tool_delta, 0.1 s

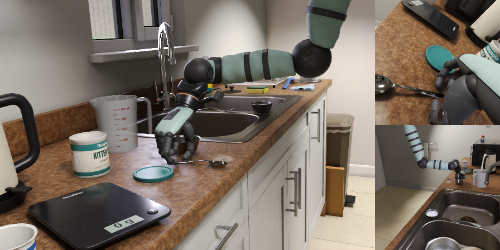R -36 291 903, 7 100 -5, -74 2 -67, 11, tips 15 28 109, 22 64 110, 5 43 74, -11 40 66, -27 37 60. Base. Camera 429, -1 21 98, 100 6 0

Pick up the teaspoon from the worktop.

R499500506500500500499t500501500i500500500m500500500r500500500l500500500
